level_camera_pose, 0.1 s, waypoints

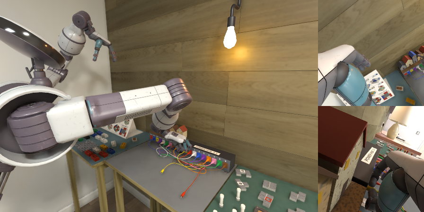R 164 537 972, 35 94 0, 73 -27 -62, 0, tips 24 45 133, 30 69 136, 9 56 79. L -357 -78 1108, 0 100 0, -69 0 -73, 119, tips 21 14 152, 30 -130 154, 6 -130 154. Base. Camera 570, 0 22 98, 100 2 0
R541634493535594500573473438000t500500500i500500500m500500500 L411481527500600500431500427119t500500500i500500500m500500500 B500500500

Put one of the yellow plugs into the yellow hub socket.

R541634494535594500573473438001t504513493i500486492
